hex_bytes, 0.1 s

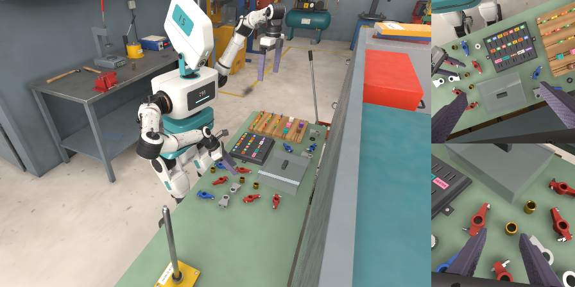R 91 839 968, 59 81 1, 2 0 -100, 58. L 243 417 1145, 0 100 0, 64 0 77, 128. Base. Camera 917, 0 58 82, 100 0 0

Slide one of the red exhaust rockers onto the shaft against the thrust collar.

86473D84B8467F17A68C5800800800800800800000800800800
